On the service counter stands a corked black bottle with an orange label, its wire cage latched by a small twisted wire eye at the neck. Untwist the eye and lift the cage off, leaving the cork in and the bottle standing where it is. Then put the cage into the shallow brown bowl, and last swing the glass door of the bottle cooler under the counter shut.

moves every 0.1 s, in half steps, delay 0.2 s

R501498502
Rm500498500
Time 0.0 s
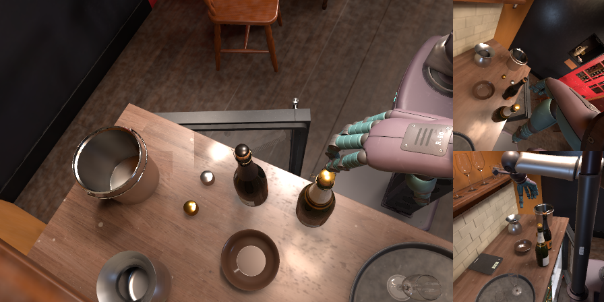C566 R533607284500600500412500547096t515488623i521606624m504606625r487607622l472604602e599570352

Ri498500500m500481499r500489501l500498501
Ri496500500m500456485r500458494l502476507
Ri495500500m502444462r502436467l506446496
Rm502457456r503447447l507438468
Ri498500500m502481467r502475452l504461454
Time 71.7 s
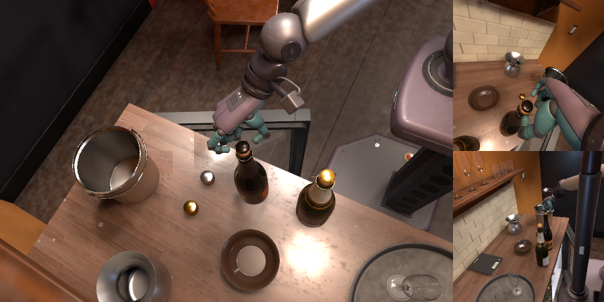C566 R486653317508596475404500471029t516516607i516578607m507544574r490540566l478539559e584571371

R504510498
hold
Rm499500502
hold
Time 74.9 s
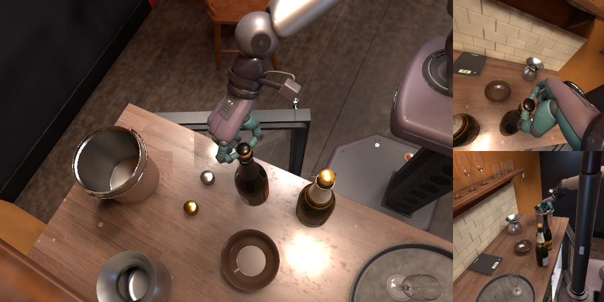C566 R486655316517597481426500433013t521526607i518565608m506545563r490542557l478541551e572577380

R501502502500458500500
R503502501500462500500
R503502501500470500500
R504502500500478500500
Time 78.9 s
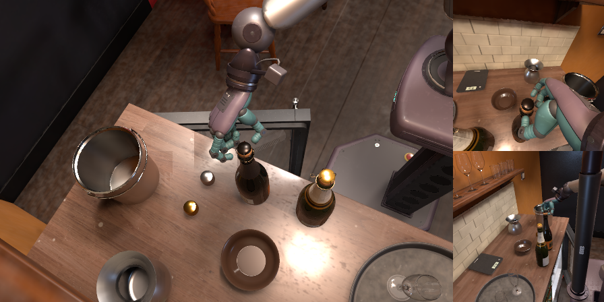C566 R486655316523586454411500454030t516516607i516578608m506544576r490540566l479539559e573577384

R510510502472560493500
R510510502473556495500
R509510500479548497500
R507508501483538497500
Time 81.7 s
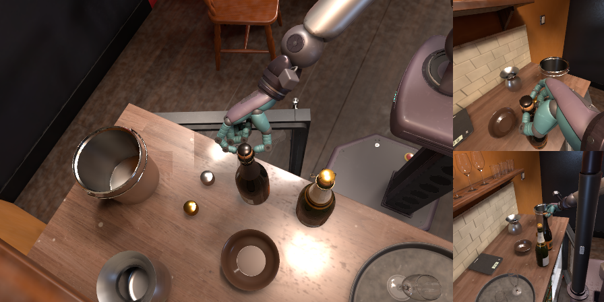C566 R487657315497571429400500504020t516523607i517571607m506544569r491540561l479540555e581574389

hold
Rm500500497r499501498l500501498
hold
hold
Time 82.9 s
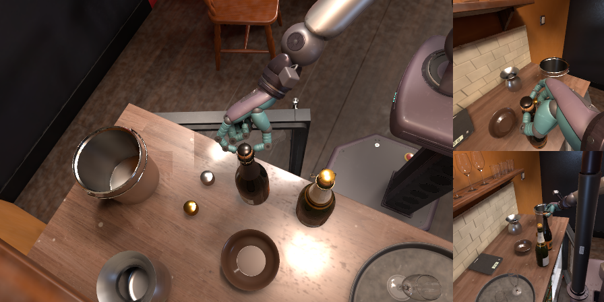C566 R487655315497571430400500504020t515523607i517571608m506546563r490542556l478542551e583573387

Rt502511496i502489495
Rt502510497i502490496
Rt501506498i501493497
hold
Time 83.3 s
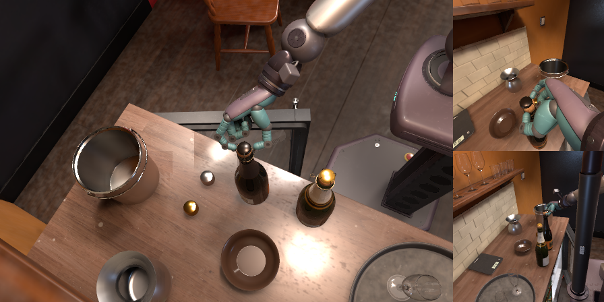C566 R487654316497571430400500504020t516523607i517571608m506546563r490543556l478542551e583573386

hold
hold
hold
hold
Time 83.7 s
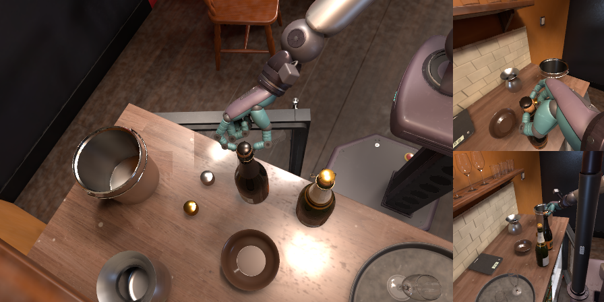C566 R487654316497571429400500504020t516523607i517571607m506546563r490543556l478542551e583573386

hold
Rt501507498i501492497
Rt501509498i501491497
Rt501507498i501492497
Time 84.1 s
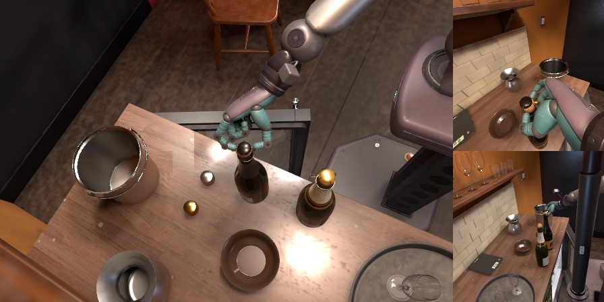C566 R487654316497571429400500504020t516523607i517571607m506546563r490543556l478542551e583573386

Rt501506499i501493498
Rt501507498i501492497
Rt501506499i501493498
Rt501508498i501492497
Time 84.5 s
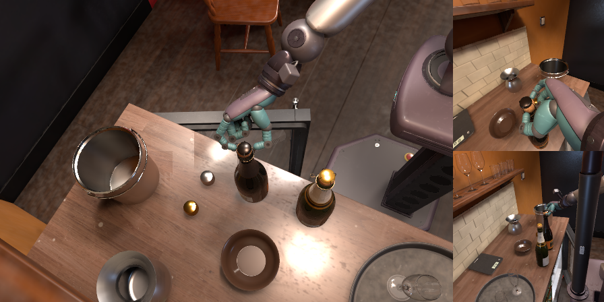C566 R487654316497571429400500504020t516522607i517570607m506546563r490543556l478542551e583573386

Rt501506498i501494497
hold
Rt501507498i501493497
Rt501506499i501494498
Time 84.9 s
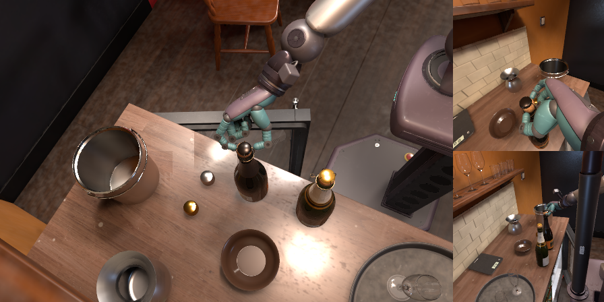C566 R487654316497571429400500504020t516522607i517570607m506546563r490543556l478542551e583573386

hold
hold
hold
hold
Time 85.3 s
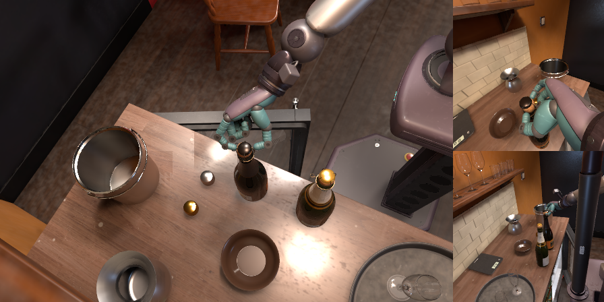C566 R487654316497571429400500504020t516522607i517570607m506546563r490543556l478542551e583573386

hold
hold
hold
hold
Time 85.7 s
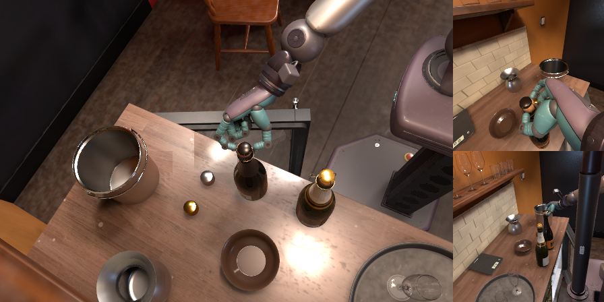C566 R487654316497571429400500504020t516522607i517570607m506546563r490543556l478542551e583573386

hold
hold
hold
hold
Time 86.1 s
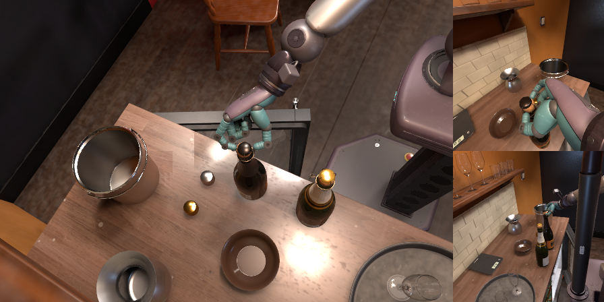C566 R487654316497571429400500504020t516522607i517570607m506546563r490543556l478542551e583573386

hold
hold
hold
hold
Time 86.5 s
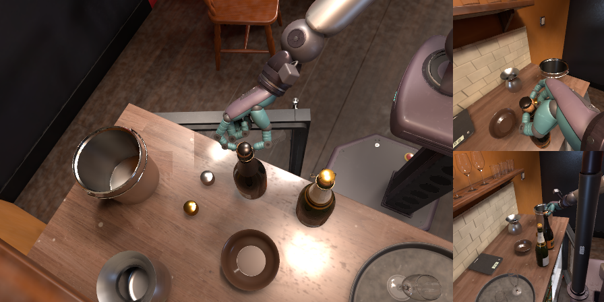C566 R487654316497571429400500504020t516522607i517570607m506546563r490543556l478542551e583573386

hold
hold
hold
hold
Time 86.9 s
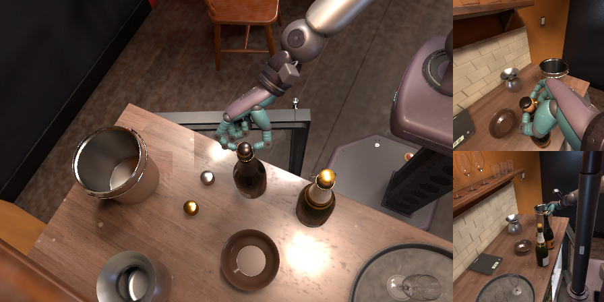C566 R487654316497571429400500504020t516522607i517570607m506546563r490543556l478542551e583573386

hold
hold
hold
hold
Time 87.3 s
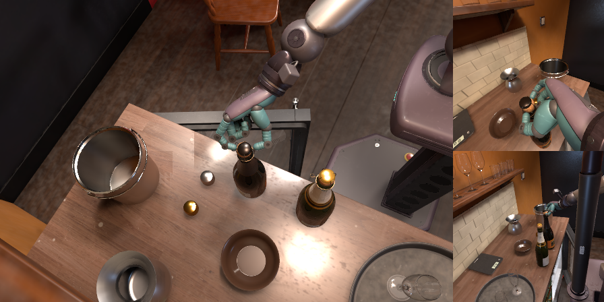C566 R487654316497571429400500504020t516522607i517570607m506546563r490543556l478542551e583573386

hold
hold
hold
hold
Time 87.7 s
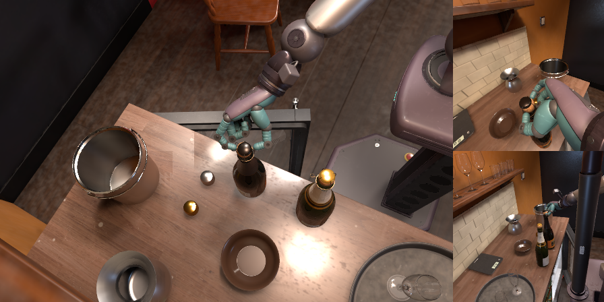C566 R487654316497571430400500504020t516522607i517570607m506546563r490543556l478542551e583573386

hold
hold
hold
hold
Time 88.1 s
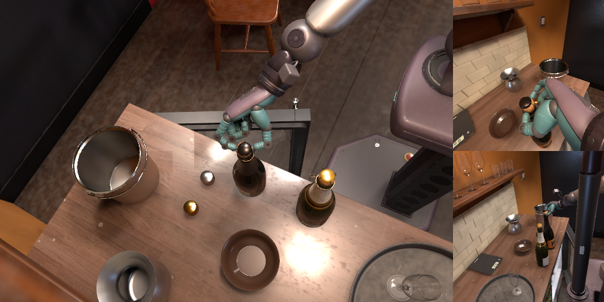C566 R487654316497571430400500504020t516522607i517570607m506546563r490543556l478542551e583573386

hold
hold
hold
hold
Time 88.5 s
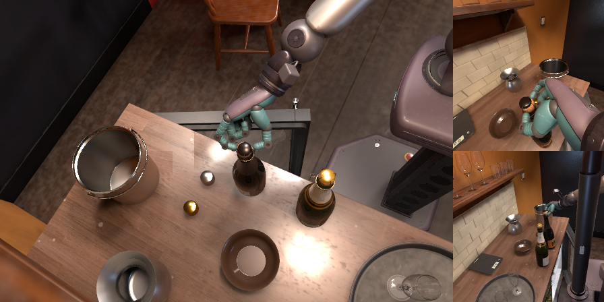C566 R487654316497571430400500504020t516522607i517570607m506546563r490543556l478542551e583573386

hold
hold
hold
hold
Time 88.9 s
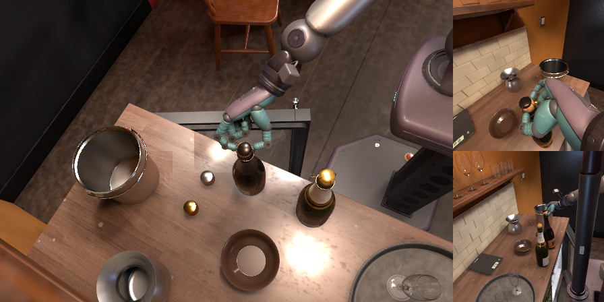C566 R487654316497571430400500504020t516522607i517570607m506546563r490543556l478542551e583573386

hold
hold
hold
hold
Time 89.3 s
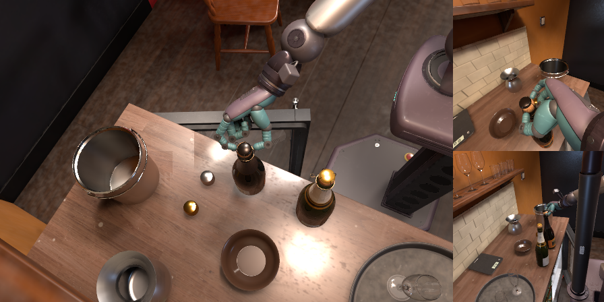C566 R487654316497571430400500504020t516522607i517570607m506546563r490543556l478542551e583573386

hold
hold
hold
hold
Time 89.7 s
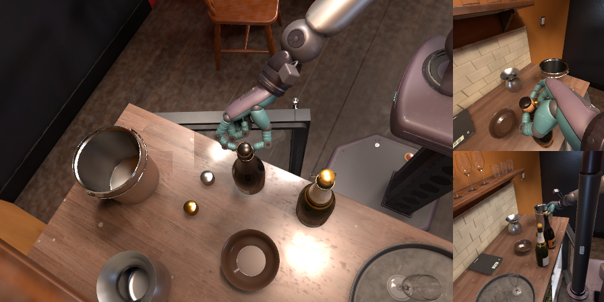C566 R487654316497571430400500504020t516522607i517570607m506546563r490543556l478542551e583573386

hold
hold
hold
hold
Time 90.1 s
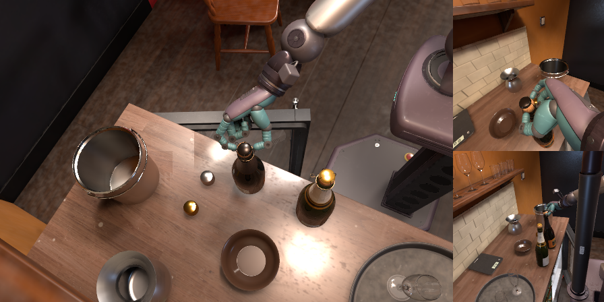C566 R487654316497571430400500504020t516522607i517570607m506546563r490543556l478542551e583573386

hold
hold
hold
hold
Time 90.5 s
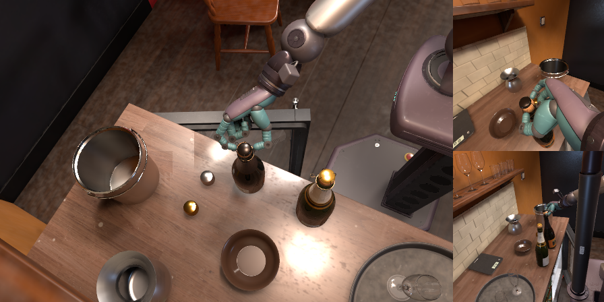C566 R487654316497571430400500504020t516522607i517570607m506546563r490543556l478542551e583573386

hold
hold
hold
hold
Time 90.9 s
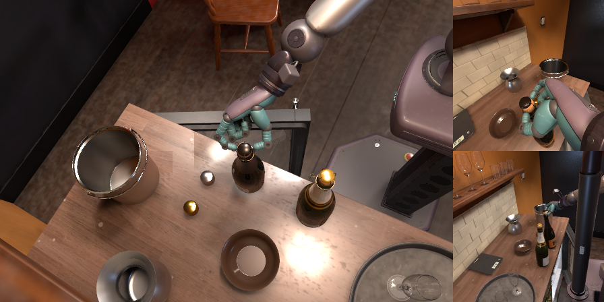C566 R487654316497571430400500504020t516522607i517570607m506546563r490543556l478542551e583573386

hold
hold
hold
R504498498
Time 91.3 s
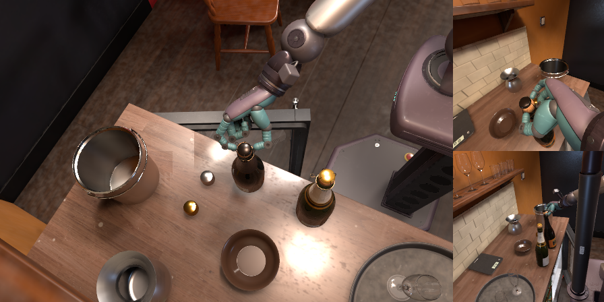C566 R487654316497571430400500504020t516522607i517570607m506546563r490543556l478542551e583573386

R505498496
R506498493
R507496490
R508496488
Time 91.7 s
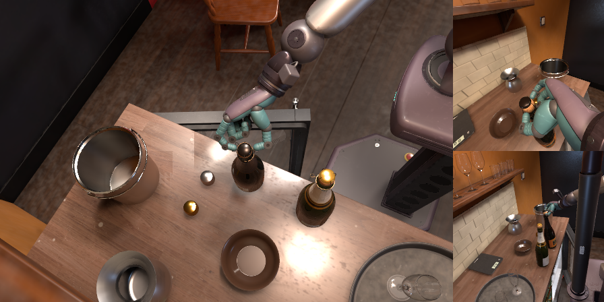C566 R487654315497571429400500504020t516522607i517570607m506546563r490543556l478542551e583573386

R508496485
R508496483
R508498483
R508498485
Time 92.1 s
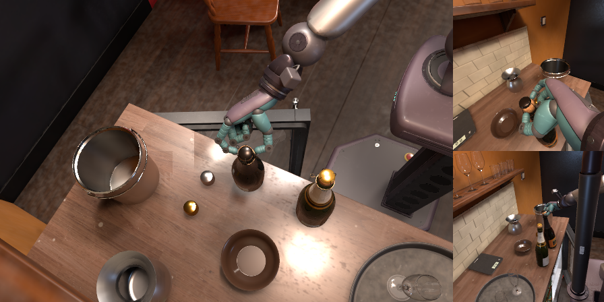C566 R487654313497571430400500504020t516522607i517570607m506546563r490543556l478542551e583573385

R508498488
R507498492
hold
R504498498
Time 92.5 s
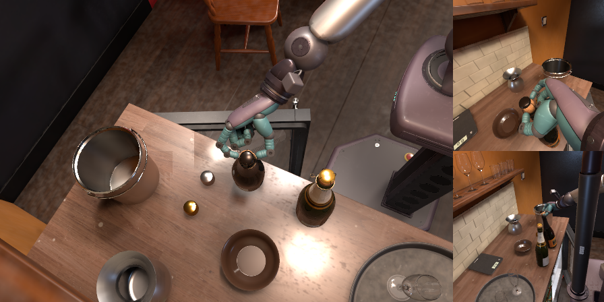C566 R488654311497571430400500504020t516522607i517570607m506546563r490543556l478542551e583573384

R504498498
hold
hold
hold
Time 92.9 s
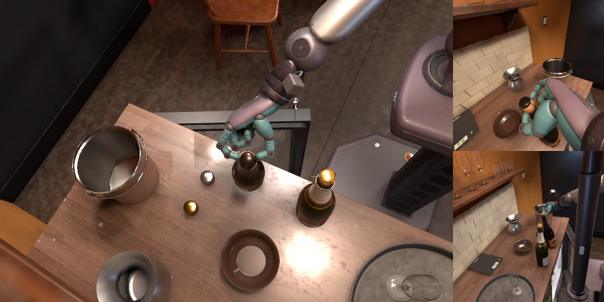C566 R488654310497571430400500504020t516522607i517570607m506546563r490543556l478542551e583573384

R503498505498500501500
R500498509496500500500
R497500517495500498500e496506515
R494500525492500497500e493508519
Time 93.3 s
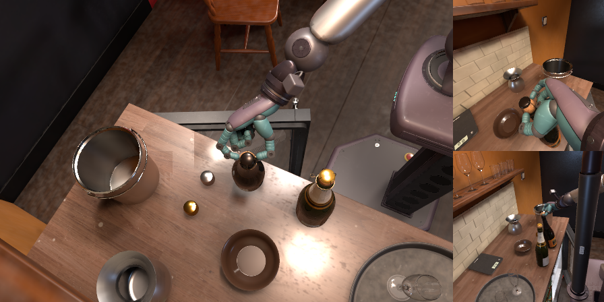C566 R488654310497570429400500504020t516522607i517570607m506546563r490543556l478542551e583573385

R493500528489500496500
R492500530489500496500
R492500530489500496500
R493500532489500496500
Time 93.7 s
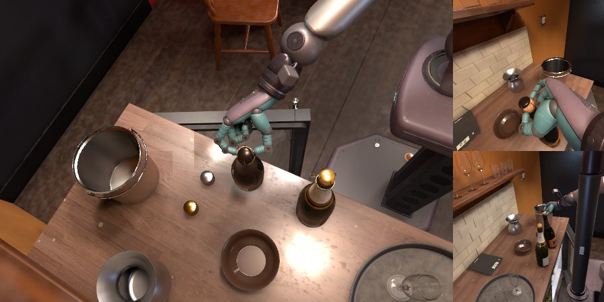C566 R487654314498568426400502504020t517522607i517570607m506546563r490543556l478542551e582574387

R493500532489500496500
R493500532488500497500
R491500533489500496500
R492500530489500496500t500508497i501492497
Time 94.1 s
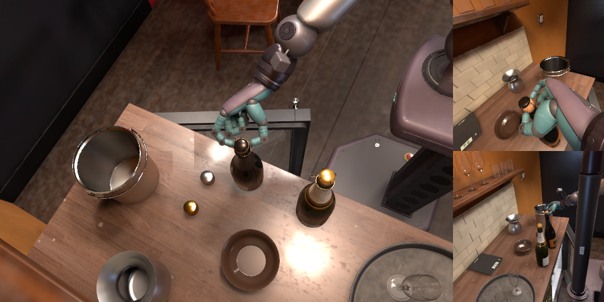C566 R485654319500563422400505504020t517522607i517570607m506546563r490543556l478542551e581576393

R493500528489500496500t500506498i501494498
R494500525
R495502522492500497500
R496502520t500507498i501493498
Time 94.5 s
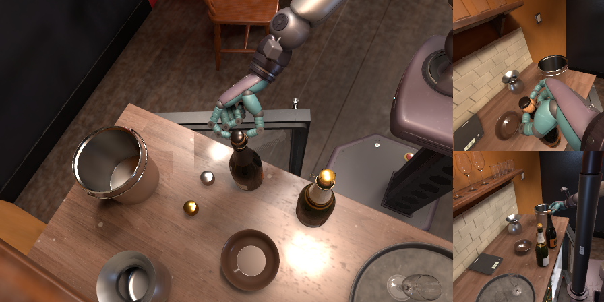C566 R483654323501558419400507504020t516522607i517570607m506546563r490543556l478542551e579577396

R498502514495500498500t500506498
R500500509t500507498
R501500506t501509497i501492497
Rt501510497i501491496
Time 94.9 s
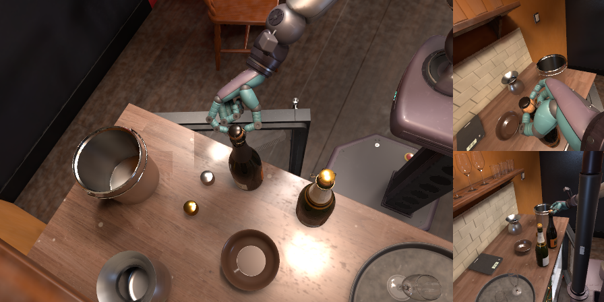C566 R483654326501556417400508504021t516522607i517570607m506546563r490543556l478542551e579578398

Rt501507498i501494498
hold
R503498501
hold
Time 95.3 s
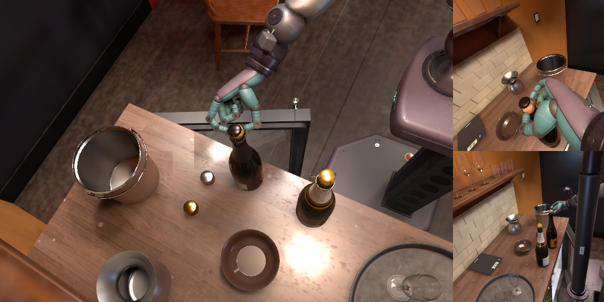C566 R482654326502556417400508504021t516522607i517570607m506546563r490543556l478542551e578579399

hold
R503496501
R503494503
R503492503
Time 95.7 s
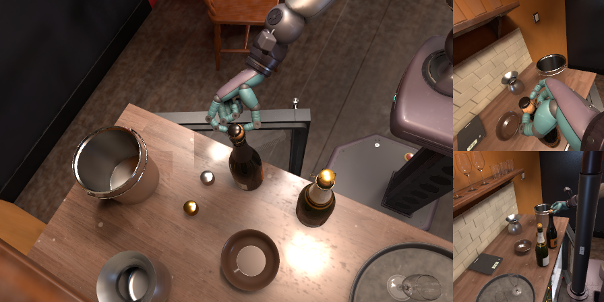C566 R482654326502556417400508504021t516522607i517570607m506546563r490543556l478542551e578579399

R503490503
R503488503
R504486500
R504484500
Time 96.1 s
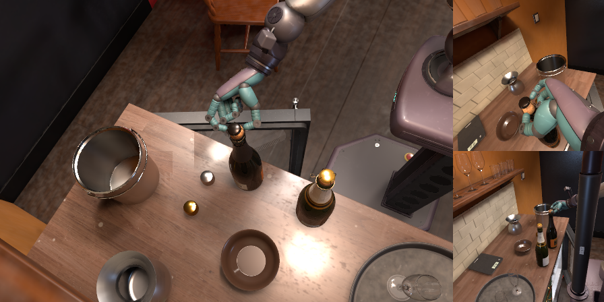C566 R482653326502556417400508504021t516522607i517570607m506546563r490543556l478542551e579578398

R504484500
R503488501
hold
hold
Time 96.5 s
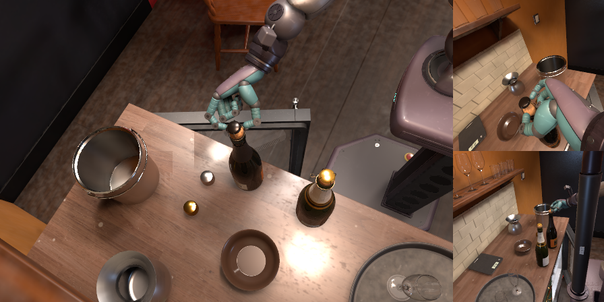C566 R482651326501556417400508504021t516522607i517570607m506546563r490543556l478542551e580577396

hold
R504492500
R504486500
R504478500
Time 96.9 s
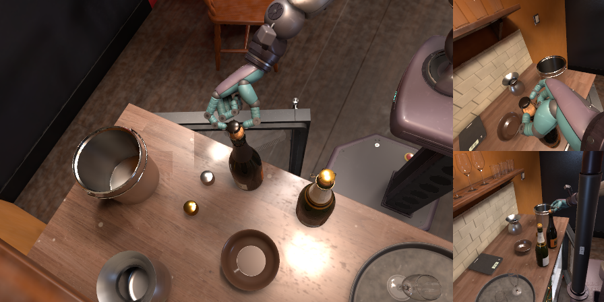C566 R482651326502556417400508504021t516522607i517570607m506546563r490543556l478542551e581577396

R503470501
R503464501
R503458501
R507452492503498501500
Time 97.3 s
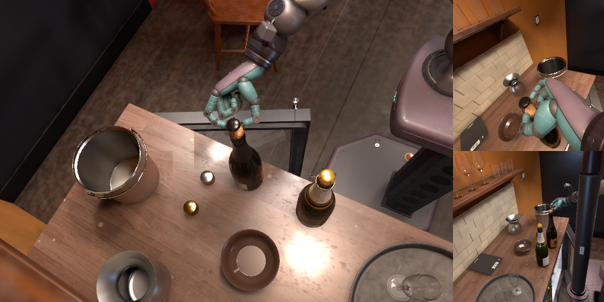C566 R482648326502556417400508504021t516522607i517570607m506546563r490543556l478542551e582576395

R511446477509494500500
R522446443518490501500
R531454411526486499500
R541480384532484498500
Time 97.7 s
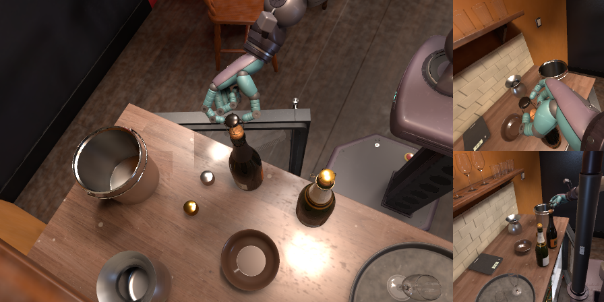C566 R483641324503558418400508502021t516522607i517570607m506546563r490543556l478542551e586573390

R546508371537482498500
R543542370540480497500
R539570374540480497500
R530592385539478499500
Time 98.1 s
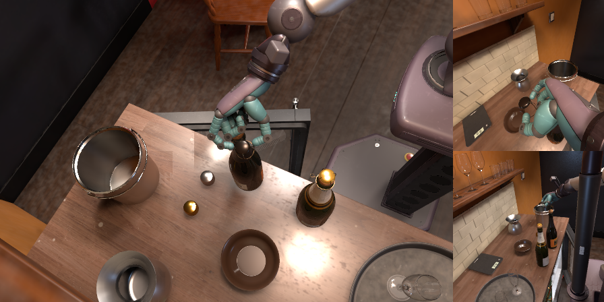C566 R489640305512572432401510494021t516522607i517570607m506546563r490543556l478542551e587571377

R524608394536476501500
R515620405530474504500
R507628415525474506500
R498634424519472509500
